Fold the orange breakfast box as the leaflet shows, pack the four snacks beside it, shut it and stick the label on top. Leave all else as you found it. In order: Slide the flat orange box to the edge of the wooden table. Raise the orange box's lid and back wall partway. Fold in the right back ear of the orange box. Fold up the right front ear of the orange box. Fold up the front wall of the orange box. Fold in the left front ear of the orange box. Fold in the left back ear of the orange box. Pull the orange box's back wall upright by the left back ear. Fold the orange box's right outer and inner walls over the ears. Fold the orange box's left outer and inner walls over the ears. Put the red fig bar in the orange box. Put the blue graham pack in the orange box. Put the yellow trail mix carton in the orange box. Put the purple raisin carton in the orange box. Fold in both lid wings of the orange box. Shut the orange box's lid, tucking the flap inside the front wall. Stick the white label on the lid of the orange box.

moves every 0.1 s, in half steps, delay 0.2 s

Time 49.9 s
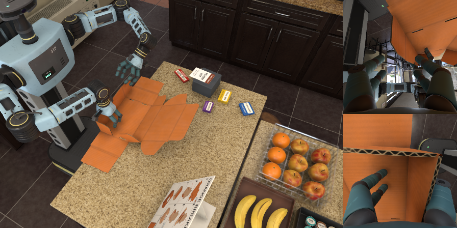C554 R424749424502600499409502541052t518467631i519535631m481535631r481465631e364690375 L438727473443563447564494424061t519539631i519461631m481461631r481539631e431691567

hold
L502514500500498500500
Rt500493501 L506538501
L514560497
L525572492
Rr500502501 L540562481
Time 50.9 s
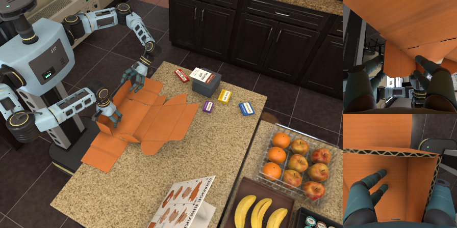C554 R424749424502600499409502541052t518465631i519534631m481534631r481465631e364690375 L446740470443562446565494424061t519539631i519461631m481461631r481539631e435695560

Ri500501500 L533494417500498496500
L506494412499498494500
L475492416497498490500m500505500
Rt500495501 L452492428495498488500m500506500
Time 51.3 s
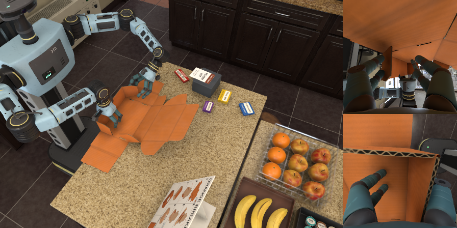C554 R424749424503600499409503541052t519465631i519534631m481534631r481466631e364690375 L454740460443563447564494424061t519539631i519461632m481457631r481539631e439695549

L436496446493498487500m500506500
L437498464493498489500
L451500482
L481502492500500500500
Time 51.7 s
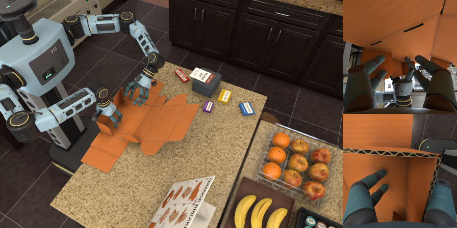C554 R424749424503600499409503541053t519465631i519534631m481534631r481466631e364690375 L448739447447565445564488424061t519539631i519461632m481462631r481539631e440694544

L512506499503500508500m500499500
Rt500496501 L541502510507500515500m500498500
Ri500500501 L564492526507500515500m500497500
L571470540m500497500
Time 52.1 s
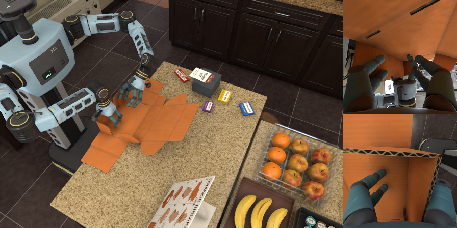C554 R424749424503600499409503541053t519465631i519534631m481534631r481465631e364690375 L444739445448565444564487425061t519539631i519461632m481465631r481539631e440695543

Rr500502501 L568448552500500498500m500496500
Rt500496501 L557438559492502481500
L547446564483506460500m500499500e484470569
Rr500502500 L538462568473510439500e474476594
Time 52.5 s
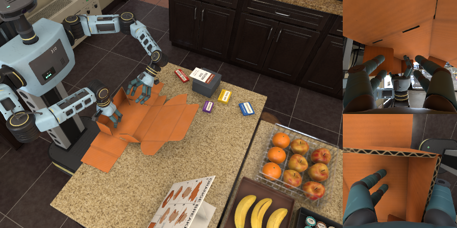C554 R424749424503600499409503541053t519465631i519535632m481534631r481466631e364690375 L454735451445563446565492424061t519539631i519461632m481462631r481539631e440694543

L534478569467512423500e460484613
Ri500500499 L530490571461512414500
Rt500497500 L530496573460512410500
Ri500499499 L526498567463512416500
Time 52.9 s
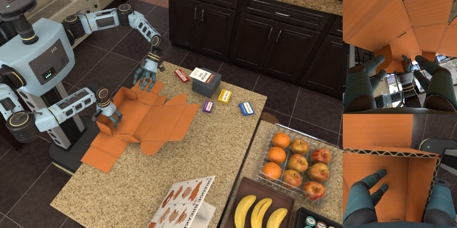C554 R424749424503600499409503541053t519465631i519535632m481534631r481466631e364690375 L462727464466570437552458425061t519539631i519461632m481461631r481539631e434690562

L523500558468510427500
L516500542477508446500
L512502525485504467500
hold
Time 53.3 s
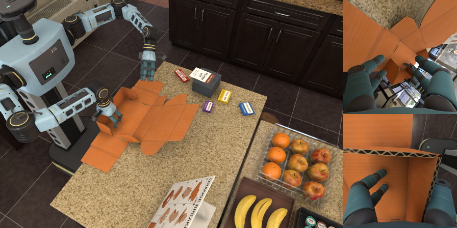C554 R424749424503600499409503541053t519465631i519534631m481534631r481466631e364690375 L467727474492566425523428434061t519539631i519461632m481461631r481539631e425692575

hold
Ri500500501
hold
hold
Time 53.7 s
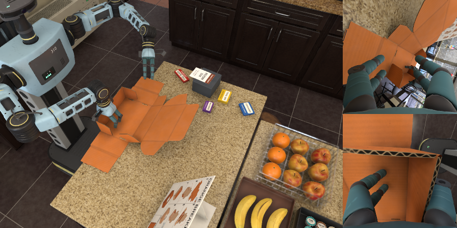C554 R424749424503600499409503541052t519465631i519534631m481534631r481466631e364690375 L469727477501562421511422439061t519539631i519461632m481461631r481539631e421693580

Rt500498501
hold
hold
L498498498
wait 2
Ri500500499
Rr500502501
hold
L511506491495502490500
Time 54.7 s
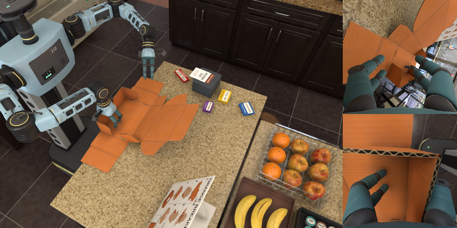C554 R424749424503600499409503541052t519466631i519534631m481534631r481466631e364690375 L468727477500562421511422439061t519539631i519461632m481461631r481539631e421693580

L532516479488506471500
L558528461478508448500
Rr500501500 L579538447468512429500
L586546437465514421500
Ri500500501 L580552433465516423500
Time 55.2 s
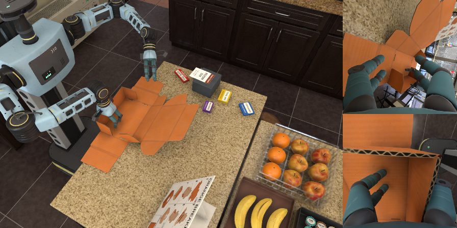C554 R424749424503600499409503541052t519466631i519534631m481534631r481466631e364690375 L474729473508555417494417445061t519539631i519461632m481461631r481539631e423695578

L558550429471520439500
L527542426479526460500
L492524435488526477500
L462506453495522490500
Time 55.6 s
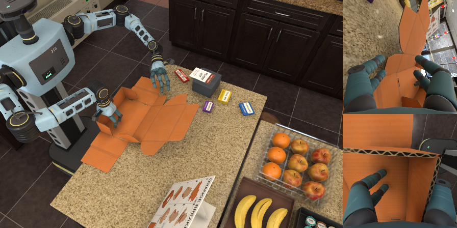C554 R424749424503600499409503541053t519466631i519535631m481534631r481466631e364690375 L487737462515533407455419463061t519539631i519461632m481461631r481539631e429707568

L442484471498516496500
Ri500499500 L433466484
L433454482
L437450468e501466512
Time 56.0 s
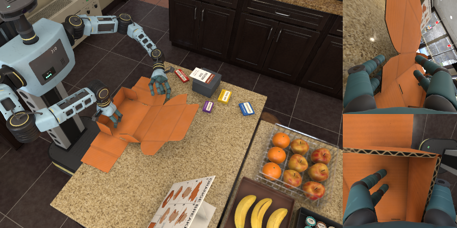C554 R424749423503600499409503541052t519466631i519535631m481534631r481466631e364690375 L482738454506529405445421472061t519539631i519461632m481461631r481539631e430710565

L444460447500500504500e513470489
Rt500498501 L454476426499502506500m500504500e525480462
Ri500499499r500500501 L469498417501500510500
L483520416501500512500m500505500
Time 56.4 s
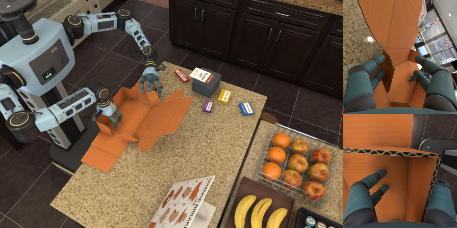C554 R424749424503600499409503541052t519466631i519534631m481534631r481466631e364690375 L471730449505529405446421473061t519539631i519461632m481458631r481539631e431704566

L496534427501500510500m500505501
L505538446501500508500
Ri500501500 L503524470
L497506494500500496500
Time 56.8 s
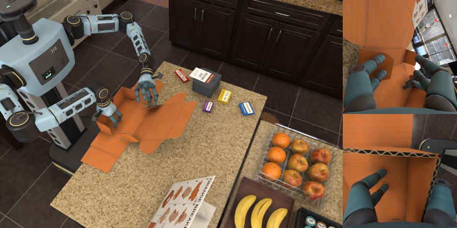C554 R424749424503600499409503541051t519465631i519533631m481534631r481466631e364690375 L468732437503530405450418473061t519539631i519461632m481462631r481539631e435704558

L492482519499500490500m500499500
L490460545497500486500m500498500
L493438562499500488500
L498422570503498492500m500497500
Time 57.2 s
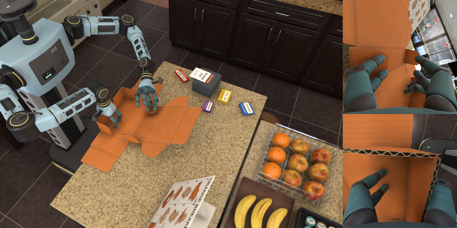C554 R424749424503600499409503541052t519466631i519534631m481534631r481466631e364690375 L468734434503530405449418473061t519539631i519461632m481465632r481539631e436706555

Rt500499500 L501420562516498495500
Ri500500501 L498434548534494497500
L495456530556490497500
Ri500500501 L495482516579484497500
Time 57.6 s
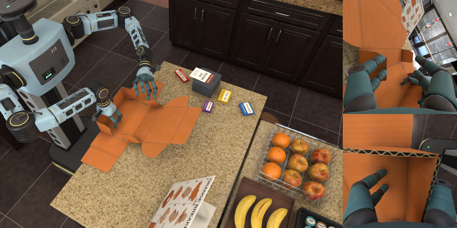C554 R424749424503600499409503541052t519466631i519534631m481534631r481466631e364690375 L467721446506534406445423469061t519539631i519461632m481462632r481539631e432695567

Rr500499500 L495500506593480494500e521388424
L496510502599476493500
L496512502599476491500
Rt500499501 L494512499597478490500e507408354
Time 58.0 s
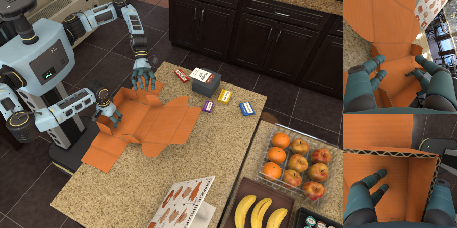C554 R424749424503600499409503541053t519465631i519535632m481534631r481466631e364690375 L466719449513570429448444436061t519539631i519461632m481462632r481539631e434677558

L494510499585482493500
Ri500500499 L492506497565486494500
L494504497542490498500
hold
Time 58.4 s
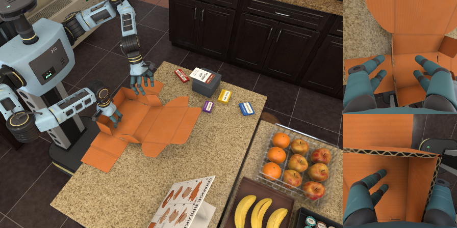C554 R424749424503600499409503541053t519466631i519535632m481534631r481466631e364690375 L466721450522593471455483412061t519539631i519461632m481462632r481539631e435666541

hold
Ri500499500
hold
hold
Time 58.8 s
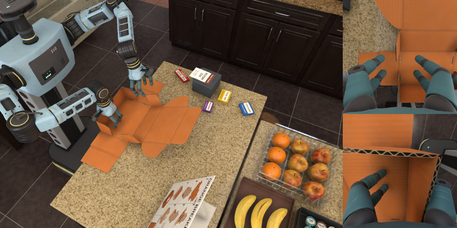C554 R424749423503600499409503541053t519466631i519535631m481534631r481466631e364690375 L465722451523597489459499409061t519539631i519461632m481462632r481539631e435663531

L502524504t500488500i500511499m500511499r500488500
L505546510502500498500
L505566510t500499500i500501500m500501500r500498500
Rt500500501 L505570508t500492498i500514497m500514497r500486497
L502564504t500498500i500504500m500504500r500497500
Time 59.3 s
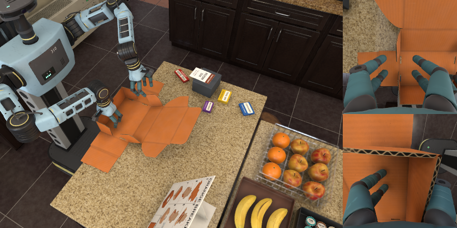C554 R424749424503600499409503541052t519466631i519534631m481534631r481466631e364690375 L465726452524597490459500409044t519529631i519469631m481469631r481531631e436665531

L502552502t500489498i500514497m500514497r500486497
Rr500499501 L500532500t500501501i500500501m500500501r500500501
L500518498t500501501i500498501m500497501r500502501
Ri500500501
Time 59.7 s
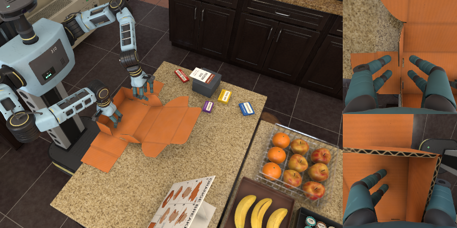C554 R424749423503600499409503541052t519466631i519534631m481534631r481466631e364690375 L466736453524597490459501409031t519524630i519477630m481477630r481523630e437669531

hold
L500500500
hold
hold
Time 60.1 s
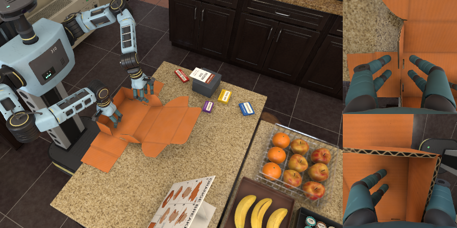C554 R424749423503600499409503541052t519466631i519534632m481534631r481466631e364690375 L466738453524597490459501409037t519527631i519474631m481473631r481526631e437669531

hold
Lt500484500i500508501
Ri500500499 Li500510500
Lt500483499i500510500
Lt500489498i500511499
Li500511498
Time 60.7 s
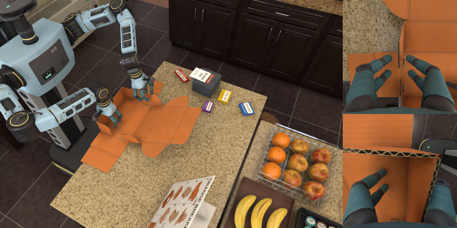C554 R424749423503600499409503541052t519466631i519534631m481534631r481466631e364690375 L466738453524597490459501409017t519514632i519480632m481473631r481526631e437669531

Li500511498
Li500508498
Li500511497
Rr500498500 Lt500497499i500512496
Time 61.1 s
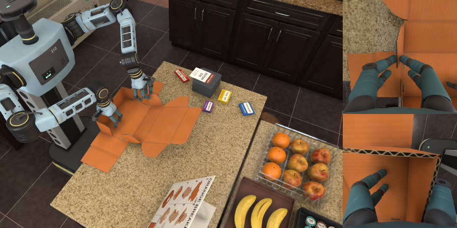C554 R424749423503600499409503541052t519466631i519534631m481534631r481466631e364690375 L466738453524597490459501409000t519506630i519490630m481473631r481526631e437669531

Lt500496499i500513495
Lt500494498i500514494
Lt500492497i500515492
Lt500490495i500515492
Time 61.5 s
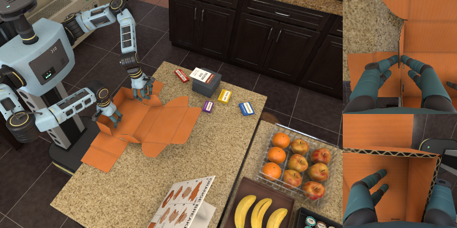C554 R424749423503600499409503541052t519466631i519534631m481534631r481466631e364690375 L466738453524597490459501409000t519508631i519493630m481473631r481526631e437669531

Rt500499500
Rt500499500
Rt500499500i500499501
Rt500500501
L500502500
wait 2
L486504499500498504500
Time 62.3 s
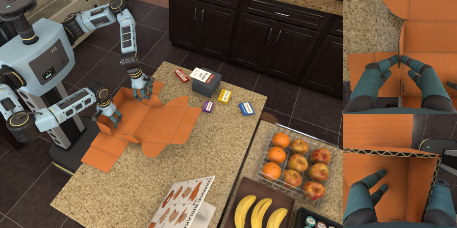C554 R424749424503600499409503541052t519465631i519534632m481534631r481466631e364690375 L466738453524597490459501409000t519507630i519493630m481473631r481526631e437669531

L472510500501498506500
Ri500500499 L455520506503498510500
L449530512505500512500e500500502
Rt500501500 L451542514507500515500t500497500i500504498
